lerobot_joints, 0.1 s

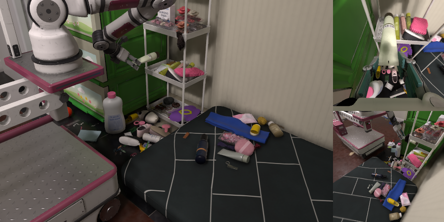R joints 25 84 45 137 15 -83 131, 810 130 406, 74 6 -68, 7 -100 -1, 45. Torso joints 69. Camera -73 -938 973, 62 59 -52, 69 -73 0
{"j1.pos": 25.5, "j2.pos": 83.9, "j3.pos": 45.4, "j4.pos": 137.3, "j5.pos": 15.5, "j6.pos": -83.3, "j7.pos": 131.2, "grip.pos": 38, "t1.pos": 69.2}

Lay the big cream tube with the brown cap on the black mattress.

{"j1.pos": 28.2, "j2.pos": 87.3, "j3.pos": 42.9, "j4.pos": 142.0, "j5.pos": 14.5, "j6.pos": -90.0, "j7.pos": 135.2, "grip.pos": 30, "t1.pos": 69.2}
